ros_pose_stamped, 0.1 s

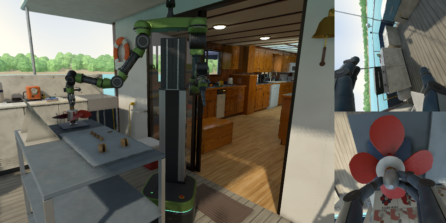R 279 -775 187, 0 0 -100, 59 81 0, 23, tips 0 -20 144, 12 20 146, -12 19 146. L 496 312 332, 91 20 -37, -36 -8 -93, 126, tips 0 75 145, 12 -74 147, -12 -74 147. Base. Camera 1697 360 456, -96 -22 -20, -23 97 0
right_pose: {position: {x: 0.2789, y: -0.7750, z: 0.1870}, orientation: {x: 0.311, y: 0.950, z: 0.000, w: 0.001}}
right_gripper: {position: 0.0227}
right_thumb: {thumb_x: 0.0000, thumb_y: -0.0203, thumb_z: 0.1442}
right_index: {index_x: 0.0115, index_y: 0.0203, index_z: 0.1460}
right_middle: {middle_x: -0.0115, middle_y: 0.0187, middle_z: 0.1457}
left_pose: {position: {x: 0.4956, y: 0.3117, z: 0.3316}, orientation: {x: -0.644, y: 0.518, z: -0.351, w: 0.440}}
left_gripper: {position: 0.1261}
left_thumb: {thumb_x: 0.0000, thumb_y: 0.0752, thumb_z: 0.1454}
left_index: {index_x: 0.0115, index_y: -0.0740, index_z: 0.1466}
left_middle: {middle_x: -0.0115, middle_y: -0.0740, middle_z: 0.1466}
base: {forward: 0.0000, left: 0.0000, turn_left: 0.000}

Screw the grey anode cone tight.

right_pose: {position: {x: 0.2781, y: -0.7746, z: 0.1872}, orientation: {x: 0.281, y: 0.960, z: 0.002, w: 0.000}}
right_gripper: {position: 0.0076}
right_thumb: {thumb_x: 0.0000, thumb_y: 0.0050, thumb_z: 0.1324}
right_index: {index_x: 0.0115, index_y: -0.0005, index_z: 0.1381}
right_middle: {middle_x: -0.0115, middle_y: -0.0004, middle_z: 0.1378}
left_pose: {position: {x: 0.4953, y: 0.3123, z: 0.3316}, orientation: {x: -0.645, y: 0.518, z: -0.351, w: 0.439}}
left_index: {index_x: 0.0115, index_y: -0.0741, index_z: 0.1465}
left_middle: {middle_x: -0.0115, middle_y: -0.0741, middle_z: 0.1465}
base: {forward: 0.0000, left: 0.0001, turn_left: 0.000}
